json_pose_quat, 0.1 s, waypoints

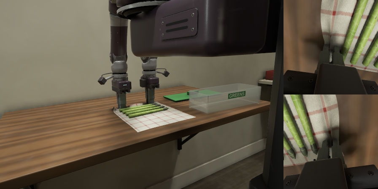R 525 -70 13, 1 0 -100, 100 1 1, 11. L 520 81 13, 0 0 -100, -100 0 0, 10. Base. Camera -251 383 250, 86 -45 -22, -47 -88 -4
{"right": {"position": [0.525, -0.070, 0.013], "rotation": [0.003, 0.704, 0.710, 0.004], "gripper": 0.011}, "left": {"position": [0.520, 0.081, 0.013], "rotation": [0.000, -0.709, 0.706, -0.001], "gripper": 0.010}, "base": [0.000, 0.000, 0.000]}

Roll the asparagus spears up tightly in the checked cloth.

{"right": {"position": [0.525, -0.070, 0.010], "rotation": [0.003, 0.705, 0.709, 0.006], "gripper": 0.008}, "left": {"position": [0.520, 0.081, 0.010], "rotation": [-0.001, -0.704, 0.710, -0.002], "gripper": 0.007}, "base": [0.000, -0.001, 0.001]}
